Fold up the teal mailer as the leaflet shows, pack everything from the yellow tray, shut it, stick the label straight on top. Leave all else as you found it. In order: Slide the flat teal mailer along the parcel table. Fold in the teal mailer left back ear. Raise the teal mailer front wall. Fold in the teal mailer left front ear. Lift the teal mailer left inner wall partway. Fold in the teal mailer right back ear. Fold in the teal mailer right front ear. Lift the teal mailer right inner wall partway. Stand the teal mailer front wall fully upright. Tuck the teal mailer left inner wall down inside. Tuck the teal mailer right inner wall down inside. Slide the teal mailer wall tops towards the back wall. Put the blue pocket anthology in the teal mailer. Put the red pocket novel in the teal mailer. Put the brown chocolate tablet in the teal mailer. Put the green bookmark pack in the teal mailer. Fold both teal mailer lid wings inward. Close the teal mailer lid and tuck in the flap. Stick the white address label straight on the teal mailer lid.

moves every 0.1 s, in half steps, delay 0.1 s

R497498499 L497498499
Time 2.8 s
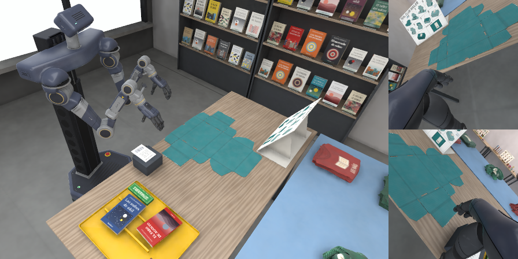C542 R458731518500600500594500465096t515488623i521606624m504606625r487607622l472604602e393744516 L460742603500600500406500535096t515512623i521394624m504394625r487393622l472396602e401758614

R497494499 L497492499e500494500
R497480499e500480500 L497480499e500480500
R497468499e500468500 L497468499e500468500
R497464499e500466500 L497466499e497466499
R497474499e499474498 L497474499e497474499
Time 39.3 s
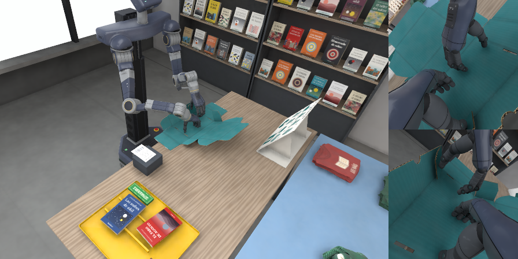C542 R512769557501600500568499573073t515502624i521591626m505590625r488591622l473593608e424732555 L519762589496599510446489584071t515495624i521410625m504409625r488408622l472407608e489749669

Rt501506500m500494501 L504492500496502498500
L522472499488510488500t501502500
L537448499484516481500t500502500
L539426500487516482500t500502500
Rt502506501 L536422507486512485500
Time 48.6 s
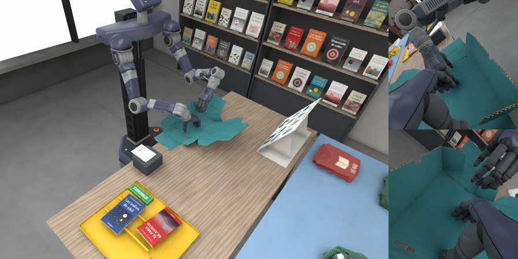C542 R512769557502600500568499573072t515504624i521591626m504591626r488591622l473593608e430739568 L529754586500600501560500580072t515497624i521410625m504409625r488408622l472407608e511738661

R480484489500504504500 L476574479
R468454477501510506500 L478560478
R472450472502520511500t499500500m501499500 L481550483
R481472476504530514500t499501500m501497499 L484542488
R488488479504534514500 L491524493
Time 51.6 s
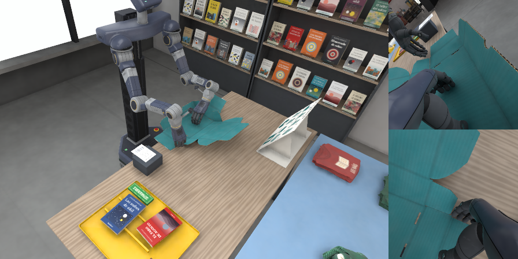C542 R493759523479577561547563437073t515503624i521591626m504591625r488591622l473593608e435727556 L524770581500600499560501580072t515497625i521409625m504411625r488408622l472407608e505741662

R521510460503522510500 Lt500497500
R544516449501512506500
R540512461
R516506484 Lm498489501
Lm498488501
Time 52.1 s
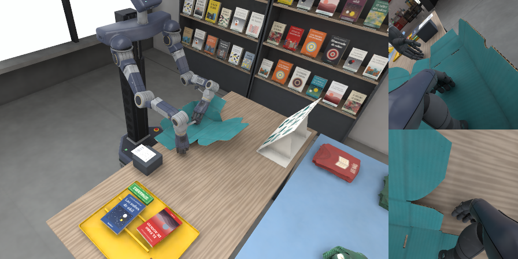C542 R500762514481574564536566434073t515503624i521591626m504591625r488591622l473593608e443715551 L524770581500600499560501580072t515497624i521409625m504410625r488408622l472407608e505741662

Lt499497500
R500500500
hold
hold
R501502497
Lt500498501m498488501
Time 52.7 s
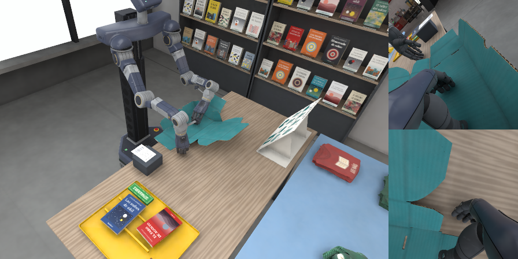C542 R500762514482575564536566434073t515503624i521591626m504591625r488591622l473593608e443715551 L524770581500600499560501580072t515497624i521409625m504410625r488408622l472407608e505741662

hold
hold
Lm499489500
R508502509 Li499501500m500496500
R529504538 Lt500494500i499504500m501501500
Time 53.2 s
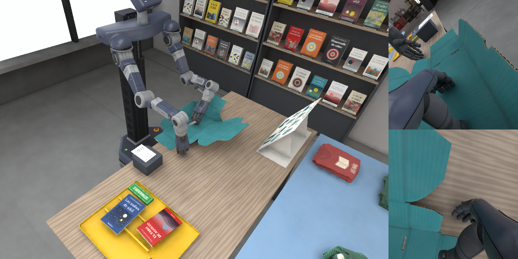C542 R501762515482575564536566434073t515503624i521591626m504591625r488591622l473593608e444715552 L524770580501600499560500580075t515497625i521409625m503406625r488408622l472407608e505741662

R539498556502500499500 Lt500488500i500506500m501505500
R521476543502496496500 Lt500484500i500508500m501506500
R497460523504492491500 Lt500485500i500507500
R483470510510486482500e477512493 Lt500487500i500505500
R479488508515480478500 Lt500491500i500503500m500502500
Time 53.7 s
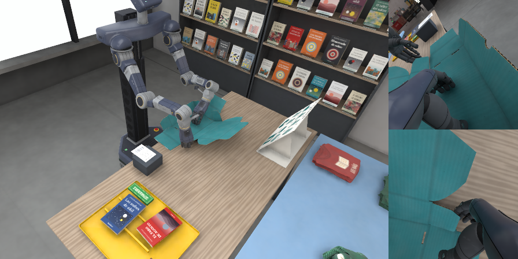C542 R504757524483574566545565439073t515503624i521591625m504591625r488591622l473593608e443720554 L524770580501600499560500580070t515496624i521412625m504410625r488408622l472407608e505741662

R478496506516478477500 Lt500495500i500501500
R482498508514478476500i500499500 Lt500497501i500500501m500500501
R484496512507480477500 Li500499501
R487494517501482481500i500498500 Lt500498500
R495490524486486485500 Lt500499500m500499500
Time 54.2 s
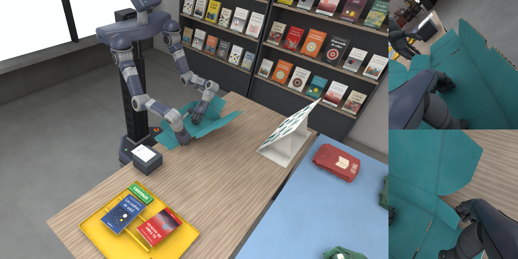C542 R500756526485571568568557455074t515503624i521592625m504591625r488591622l473593608e437725555 L524770580500600499560500580069t515495625i521412626m504411625r488408622l472407608e505741662

R501486530474488487500i501497500 Li500498500
R501484534468490489500 Lt500499500
R503486533467492487500 Lt500500499
R508490533469492486500
R510494533469494486500
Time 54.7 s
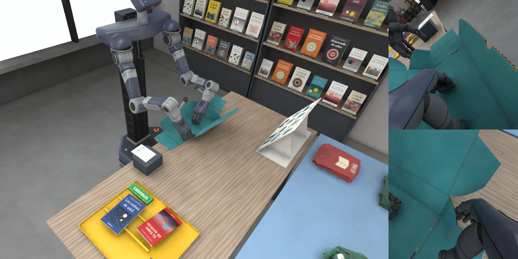C542 R500753533490589544578534448072t515503624i521590625m504591625r488591622l473593608e431736564 L524770580500600499560501580069t515496624i521412626m504411625r488408622l472407608e505741662

R513498534467494487500 Lt500500501i500498500
R516502535467496487500
R524508537467496487500
R533516541467498487500i501501500
R540526541468498489500
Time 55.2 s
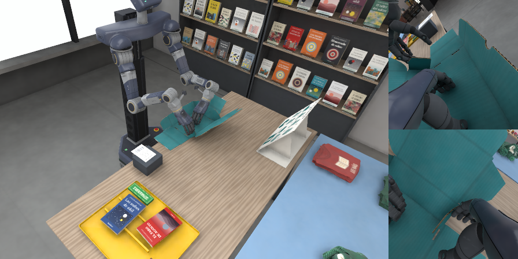C542 R507755542501599513582507444072t515503624i521589625m504591625r488591622l473593608e425744576 L524770580500600499560500580069t515496625i521412626m504411625r488408622l472407608e505741662

R544536535468498489500
R544550523468500489500 Lt500501500
R538552513472500488500i501502500
R522532506484500493500i500502501
hold
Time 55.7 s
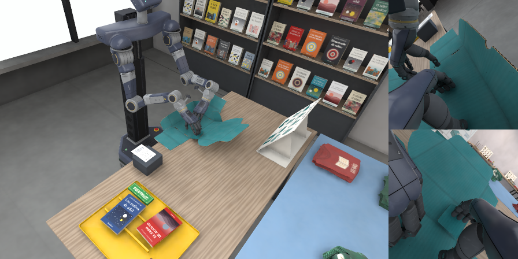C542 R517765546510599488582485445073t515503624i522591625m504591625r488591622l473593608e420749585 L524770580500600499560500580069t515495625i521412626m504410625r488408622l472407608e505741662

hold
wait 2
Ri500501499
hold
R497500499i499500499
hold
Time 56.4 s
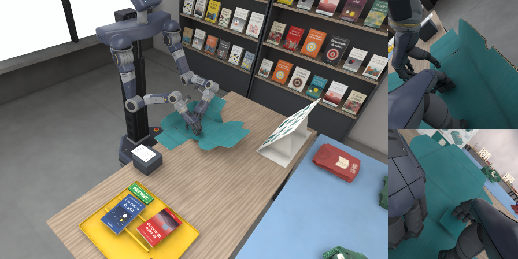C542 R517765546510599488582485445073t515503624i522591625m504591625r488591622l473593608e420749585 L524770580500600499560500580069t515495625i521412626m504410625r488408622l472407608e505741662

hold
R482468497513500506500
R463434492527500510500
R460416491526500508500
R464414493517498506500
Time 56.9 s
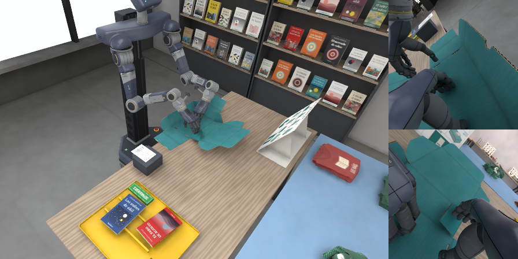C542 R511756545506600500582495444073t515503624i521591625m504591625r488591622l473593608e424746579 L524770580500600499560500580069t515495625i521412626m504410625r488408622l472407608e505741662

R457426497506492499500
R447446501497486490500
R443470501490482483500
R444488503482480478500
R444496503481480476500
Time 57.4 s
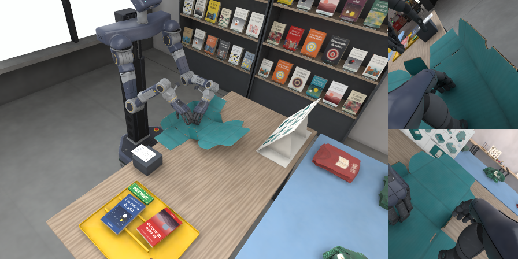C542 R499742545514599500588487453073t515503624i521591625m504591625r488591622l473593608e417749583 L524770580500600499560500580069t515496625i521412626m504410625r488408622l472407608e505741662

R445496505481480476500
R444496503481480476500
R444496503481480479500
R444496503481480479500
R444498503481480476500
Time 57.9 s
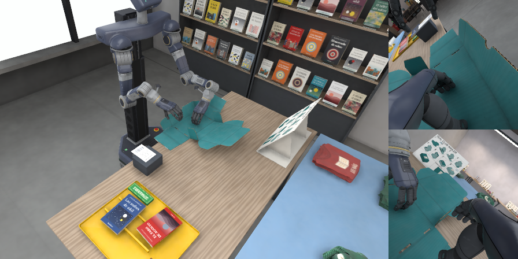C542 R484740546537592487589461475073t515503624i521591625m504591625r488591622l473593608e405753604 L524770580500600499560500580069t515496625i521412626m504410625r488408622l472407608e505741662

R442504504481482476500
R441512507481482479500
R446540515486486485500
R453566523492492491500
R462582529e505480576
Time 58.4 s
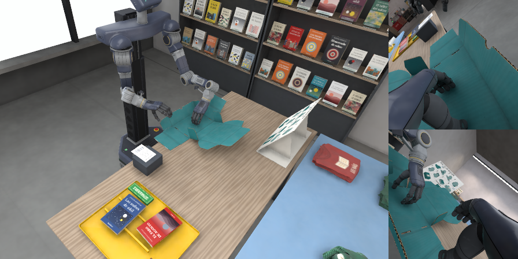C542 R469745548556580480581442495073t515503624i521591625m504591625r488591622l473593608e402750625 L524770580500600499560500580069t515496625i521412626m504410625r488408622l472407608e505741662

R474580534
R507558547
R539532551
R557504527499502503500
R560482492500506507500
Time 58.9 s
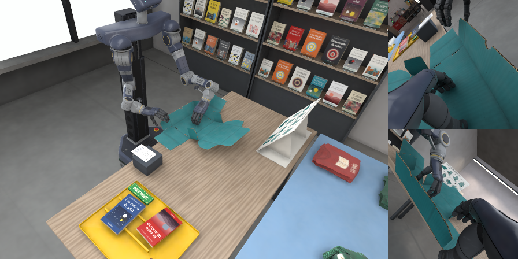C542 R471760559557580480581441496073t515503624i521591625m504591625r488591622l473593608e400745639 L524770580500600499560500580069t515495625i521412626m504410625r488408622l472407608e505741662

R558474473507508517500
R555474470512512525500
R556478481508514530500
R559480493504514530500
R560486507502516531500t500503500
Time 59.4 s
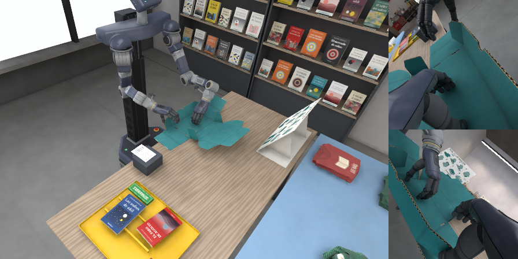C542 R485755553537591481590460485075t515501624i521591625m504591625r488591622l473593608e400752615 L524770580500600499560500580069t515496625i521412626m504411625r488408622l472407608e505741662

R557492515505516532500
R554498524508516530500
R549506532513518527500t502503501
R538514541518522522500
R526522548520524518500
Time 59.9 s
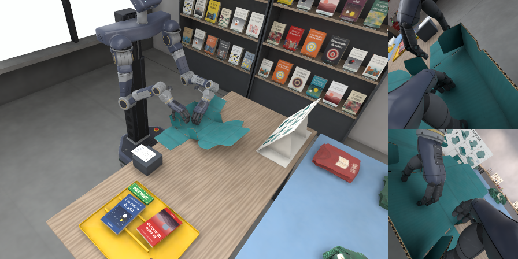C542 R499755559507599485594488469073t514503624i521591625m504591625r488591622l473593608e411751589 L524770580500600499560500580069t515496625i521412626m504411625r488408622l472407608e505741662

R508534553522522517500t502502500
R494538550519520517500
R492526530512512509500t503499500
hold
Rt502497500
